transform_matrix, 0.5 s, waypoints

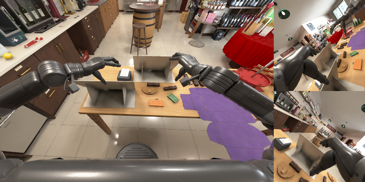R 466 -201 1152, 56 15 -82, 79 21 58, 96, tips 15 -12 123, 21 106 124, 4 106 125, -13 107 122, -28 104 102. L 426 131 1152, 37 -44 -82, -53 63 -57, 96, tips 15 12 123, 21 -106 124, 4 -106 125, -13 -107 122, -28 -104 102. Base. Head 0 52. Camera 66 1 1465, 62 0 -78, 0 -100 0
right matrix: -0.259 0.790 0.556 0.466 0.966 0.211 0.149 -0.201 0.001 0.575 -0.818 1.152; gripper: 0.096; thumb: 0.015 -0.012 0.123; index: 0.021 0.106 0.124; middle: 0.004 0.106 0.125; ring: -0.013 0.107 0.122; little: -0.028 0.104 0.102
left matrix: -0.765 -0.528 0.368 0.426 -0.644 0.626 -0.440 0.131 0.001 -0.574 -0.819 1.152; gripper: 0.096; thumb: 0.015 0.012 0.123; index: 0.021 -0.106 0.124; middle: 0.004 -0.106 0.125; ring: -0.013 -0.107 0.122; little: -0.028 -0.104 0.102
base: 0.000 0.000 0.000
head: 0.000 0.900

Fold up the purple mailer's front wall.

right matrix: -0.259 0.790 0.556 0.466 0.966 0.211 0.149 -0.200 0.000 0.575 -0.818 1.152
left matrix: -0.765 -0.528 0.368 0.427 -0.644 0.627 -0.439 0.131 0.001 -0.573 -0.820 1.152
base: 0.004 -0.152 0.003
